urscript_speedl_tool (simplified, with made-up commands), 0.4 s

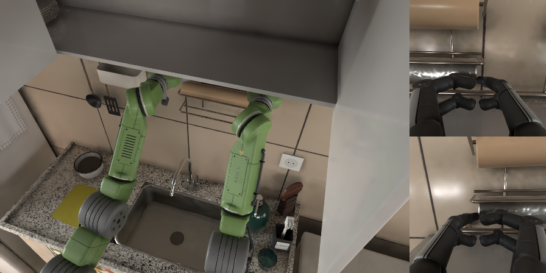R 204 490 722, 37 9 93, -93 1 37, 0, tips 0 -4 148, 18 11 109, -18 11 109, -18 -11 109. L -82 488 817, 32 9 94, -95 0 32, 0, tips 0 4 148, 18 -11 108, -18 -11 108, -18 11 108. Camera 2155, 0 72 70, 100 0 0

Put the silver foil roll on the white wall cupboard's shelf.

right: speedl(in_tool([-0.029, 0.000, -0.005, 0.00, 0.00, 0.00]), a=5)
right: rq_move(255)
right: set_thumb([-0.001, 0.005, -0.002])
right: set_index([0.000, 0.000, 0.000])
right: set_middle([0.000, 0.000, 0.000])
right: set_ring([0.000, 0.000, 0.000])
left: speedl(in_tool([-0.028, 0.000, -0.005, 0.00, 0.00, 0.00]), a=5)
left: rq_move(255)
left: set_thumb([0.000, -0.008, -0.003])
left: set_index([0.000, 0.000, 0.000])
left: set_middle([0.000, 0.000, 0.000])
left: set_ring([0.000, 0.000, 0.000])
